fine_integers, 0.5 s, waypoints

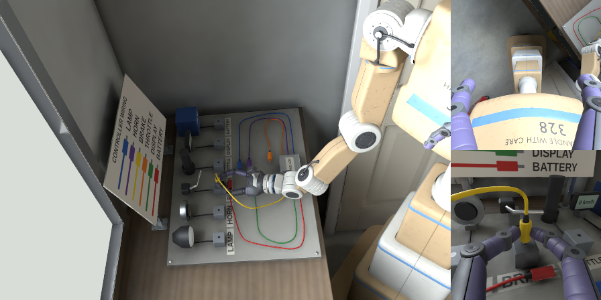R 331 -597 929, 41 -89 -18, -91 -42 0, 9, tips 0 -14 146, 0 12 146. L 284 -3 1446, 0 0 -100, 0 -100 0, 126, tips 0 75 146, 0 -74 147. Base. Camera 851 -1 2090, -42 -45 -79, -63 77 -10
33066,-59701,92944,16801,-10683,14016,918,0,-1381,14585,0,1197,14634,28400,-250,144598,-31392,0,21,12610,0,7455,14602,0,-7404,14655,0,0,0

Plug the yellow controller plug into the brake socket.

33032,-59727,92503,16845,-10754,14012,0,0,-80,14033,0,-657,13731,28395,-238,144599,-31401,-2,9,12610,0,7455,14602,0,-7404,14655,0,-4,0
